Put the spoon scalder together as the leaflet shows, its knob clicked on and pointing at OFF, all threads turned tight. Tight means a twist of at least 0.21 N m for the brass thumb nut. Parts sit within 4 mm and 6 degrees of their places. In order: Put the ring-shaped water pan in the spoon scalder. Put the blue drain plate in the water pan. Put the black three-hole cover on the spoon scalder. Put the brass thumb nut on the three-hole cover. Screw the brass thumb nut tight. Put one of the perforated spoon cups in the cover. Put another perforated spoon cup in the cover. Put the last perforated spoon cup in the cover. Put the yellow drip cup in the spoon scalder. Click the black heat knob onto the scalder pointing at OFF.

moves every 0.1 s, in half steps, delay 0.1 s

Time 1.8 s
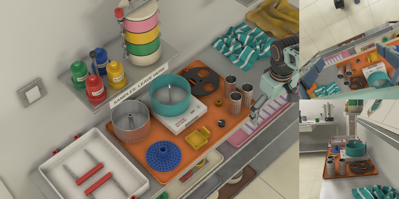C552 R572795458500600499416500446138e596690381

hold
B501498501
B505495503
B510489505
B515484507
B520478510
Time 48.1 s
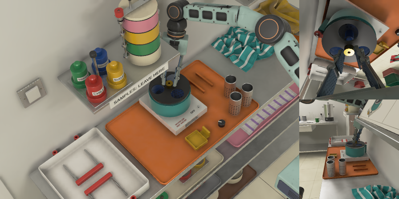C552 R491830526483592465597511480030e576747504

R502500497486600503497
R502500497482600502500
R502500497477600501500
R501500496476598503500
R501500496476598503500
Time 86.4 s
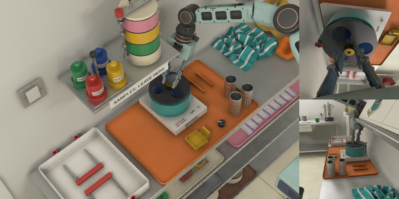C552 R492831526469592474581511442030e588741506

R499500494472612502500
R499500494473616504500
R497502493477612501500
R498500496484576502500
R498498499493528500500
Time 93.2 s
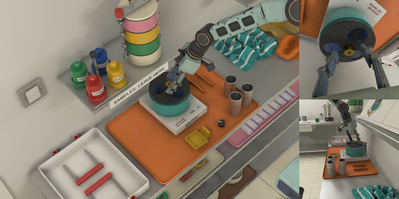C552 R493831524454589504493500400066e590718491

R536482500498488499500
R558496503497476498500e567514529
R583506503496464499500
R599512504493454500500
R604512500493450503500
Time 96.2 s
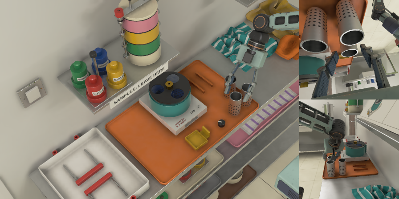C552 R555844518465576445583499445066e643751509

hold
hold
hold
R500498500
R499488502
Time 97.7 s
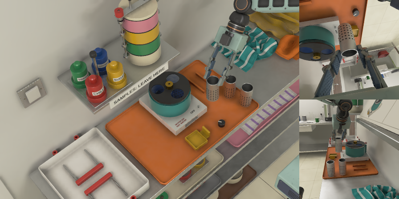C552 R530816517461577450576497436047e629737507

R412454520497510505500
R405462525497508508500
R406470528499508509500
R400480526503508507500
R401490517503508502500
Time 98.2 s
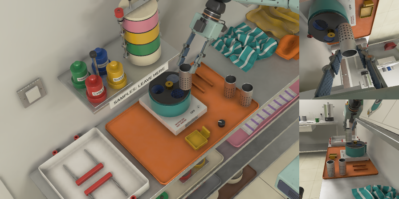C552 R505804523454574451571498430047e610739509

R405500508504508501500
R420512501504508498500
R444518501504506498500
R468524500
R489526502
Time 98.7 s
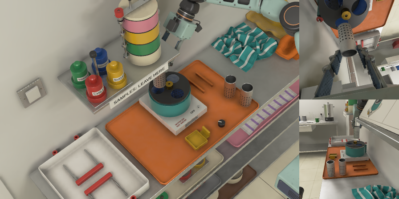C552 R483805525452576456567499426047e590744508

R499524502
R502516501
hold
hold
hold
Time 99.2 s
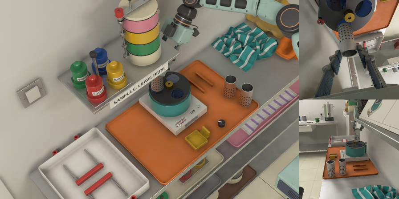C552 R481810525452576456567500425047e589746509

R499504497501500498500
R499512497
R499520497
R500528500
R502536501
R500546500
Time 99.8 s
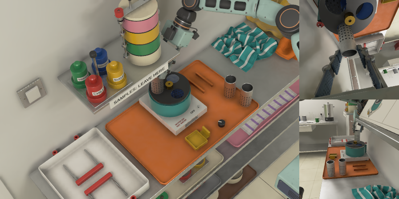C552 R481814524452576457567499425047e589747509

R500556500e500530510
R500558500e500534510
R502548501e500524507
R500536500e499518504
R500524500501502498500e498510503
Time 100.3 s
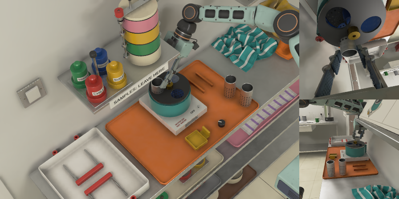C552 R481828524452576456567499426047e589755511

R500518500
R500510500
hold
hold
R500502500500500500519
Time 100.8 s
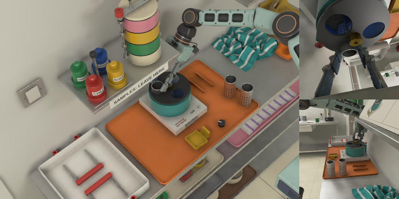C552 R481832524452577457566499425047e588757512

hold
hold
hold
hold
hold
R503494502
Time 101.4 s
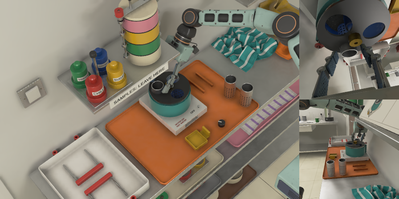C552 R481832524452577457566499425066e588757512

R507486507
R514478512
R519474515
R529476515501500498500
R541484511501504496500
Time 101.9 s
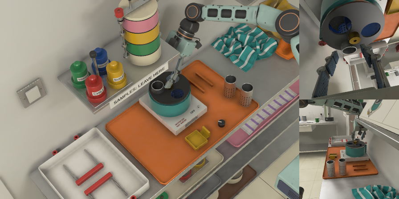C552 R484827527452577457566499425066e590754512

R563494504501508491500
R587504501505514486500
R603508498506516485500
R609510497506516485500
R608512498505518482500
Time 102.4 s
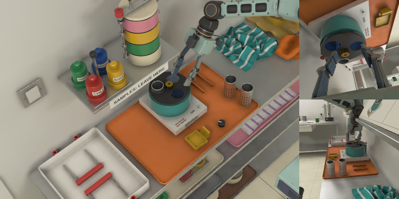C552 R506827528456583465557496418066e606742510

R608512498505518482500
R606512497506516485500
R606516497507516486500e555452462
R609516497507518486500e551452457
R609516497507518486500e543452454
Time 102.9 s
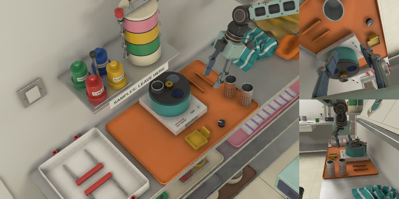C552 R535831527464591478541495409066e623726501

R605514499507518486500e536454454
R607516500507520486500
R599514500508518488500
R583514499507514490500
R560514500506512492500
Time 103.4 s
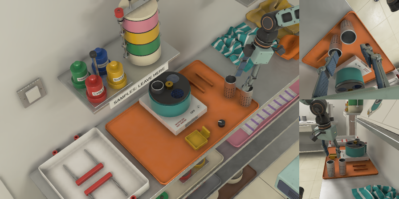C552 R563835527471595491524498403066e634714488

R532514500
R512512501501502496500
R503506499
hold
R500500500500500500500
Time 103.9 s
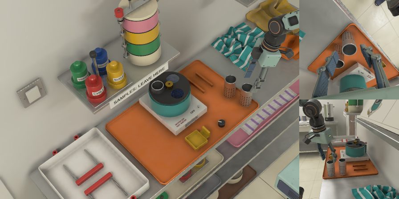C552 R569837527474596494520499402066e635711485

R500500500
R498504499
R494512498
R491522499
R493526500
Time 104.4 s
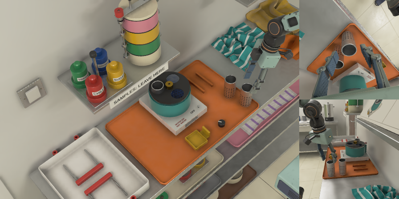C552 R569839526474596494520499402066e634712485

R493524500
R494520498
R496512499
hold
hold
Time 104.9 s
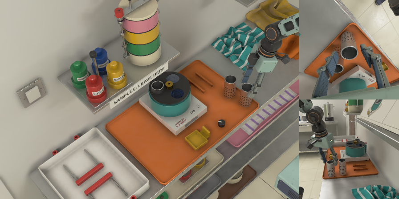C552 R567844526474596494520499402066e632714489

hold
R500500500499500502479
hold
R500500500500500500500
R500500500
hold
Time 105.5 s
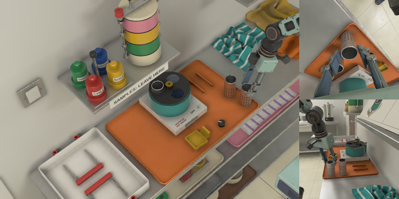C552 R567844526474596494520499402048e633715489

R500500500500500500496
R500494500
R498484499
R492468494500498500500
R480456491498494499500
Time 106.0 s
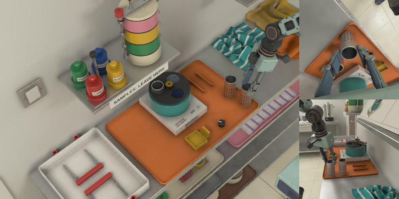C552 R567843526474596494520499402047e633714488

R463444487497490498500
R442434482496486499500
R428432485496484499500
R421432492498482499500
R417436501498482499500
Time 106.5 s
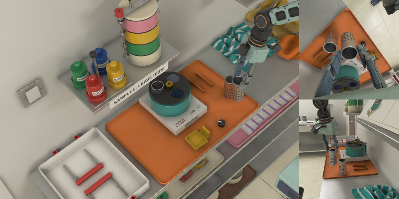C552 R555827523476596489530496405047e627709484

R416444510500482500500
R411450517502480501500
R408458522503480502500
R405462525503480502500e445536538
R405468530503482502500
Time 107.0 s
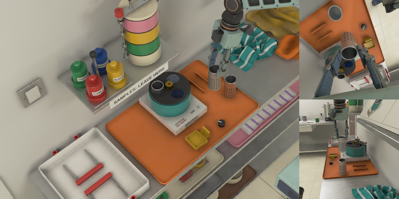C552 R532812526479597485547496412047e614712490

R404472531502482504500
R403478528502482504500
R405482530503484502500
R412490527503486502500
R430498520501488503500
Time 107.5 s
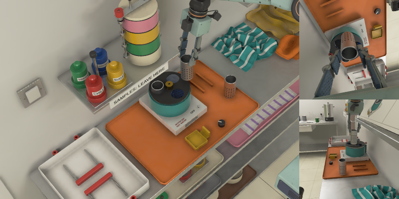C552 R506805533481597483561498421047e593726499

R457508514501492503500
R480516508
R493522503
R500518500
R500510500
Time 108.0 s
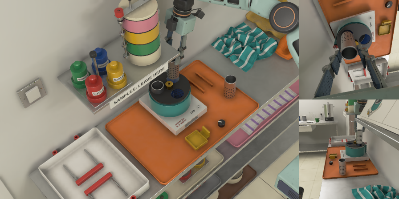C552 R495808536481596482566499425047e581735500

hold
hold
R498504499
R498512499499500502500
R500520500
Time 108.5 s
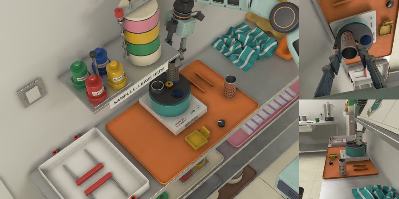C552 R495810536481596482566499425047e582735501

R500526500
R500536500
R500546500
R501554503
R501560503
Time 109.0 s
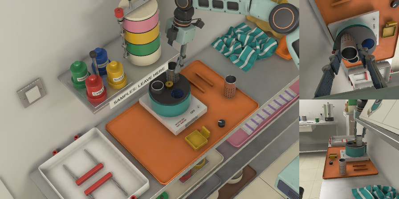C552 R495820536480596481566499425047e582738502

R500550500e503526514
R500536500e500520510
R500524500
R500518500
hold
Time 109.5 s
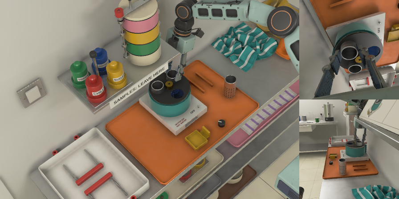C552 R495831536480596481566499425047e582743505

hold
hold
R500500500500500500519
hold
hold
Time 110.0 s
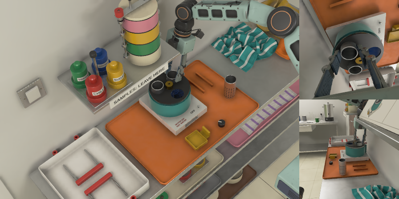C552 R495832537480596482566499425053e582744505

hold
hold
hold
R502494501
R505482503
R509472504
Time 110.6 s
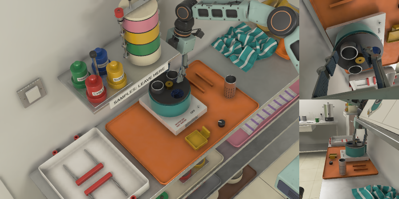C552 R495831537480596482566499425067e582744505

R515470506500502500500
R533476508499508502500
R560486507498514506500
R584498504498520511500
R598506502497524512500
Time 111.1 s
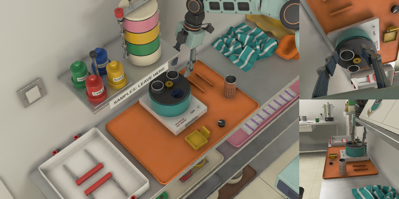C552 R505825538476595483560501420066e591737505

R599512500495524511500
R599514500493524510500
R599518500493524510500e599482485
R601522501493522510500e599490485
R599524500493522510500e596498483
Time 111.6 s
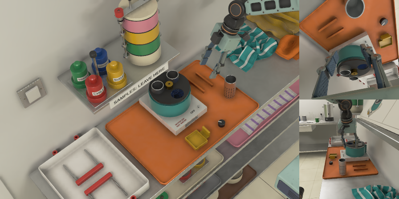C552 R532829538462591486540503408066e620726501

R598526502493522510500
R588524502493520510500
R577520504493516507500
R552518502494512505500
R524518500
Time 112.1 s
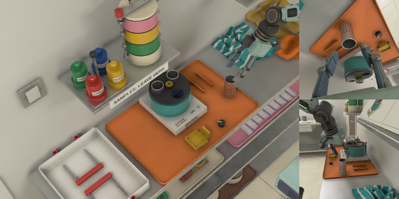C552 R556835539451587489522500402066e643727496

R507514500497502501500
hold
hold
hold
R494508498
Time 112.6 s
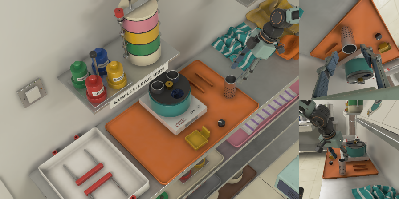C552 R557837539450586489520499402066e647729496

R489518498503500499500
R486526495
R483526496
R485522497
R491516499
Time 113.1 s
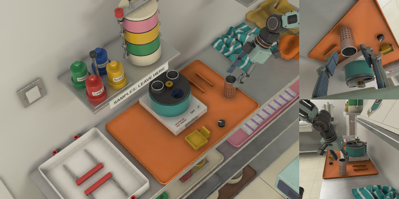C552 R554843538451586490520500402066e644731498

hold
hold
R500500500
hold
R500500500500500500478
hold
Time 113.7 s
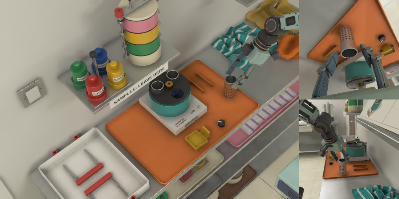C552 R553844538451586490520500402066e643732499

hold
hold
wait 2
R500498500500500500497
R498488499500500500497
R492472497500502500497
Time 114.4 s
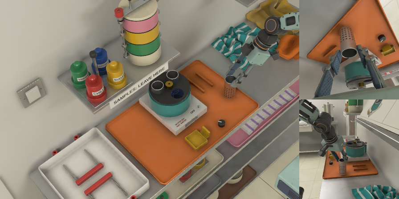C552 R553844538451586490520500402047e643732499

R477450487498504499497
R458434476499506497497
R441428469501510498500
R433426467500512500500
R428424463498512499500
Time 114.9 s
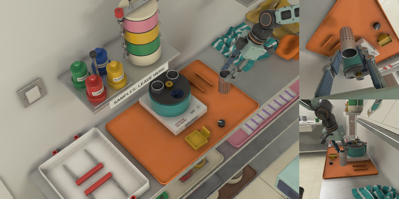C552 R545830533451587492515500401047e638721494

R425426464498510499500
R424432465500510500500
R420434465500512500500
R414448466499512502500
R406460467501512503500
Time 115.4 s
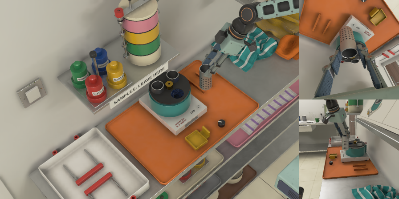C552 R525811524452588498504500400047e623707483

R408474471501510503500
R414484473501510503500
R437498482
R463510490501504503500
R485520497
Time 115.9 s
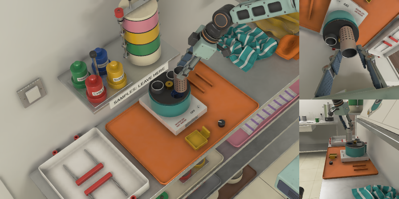C552 R502805516451587502495500400047e607704479

R496524499
R500516500
hold
hold
hold
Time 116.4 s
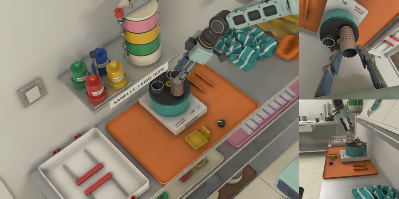C552 R500809516450586503494500400047e604705481

R500506500
R498512499
R498520499
R500526500
R503536499
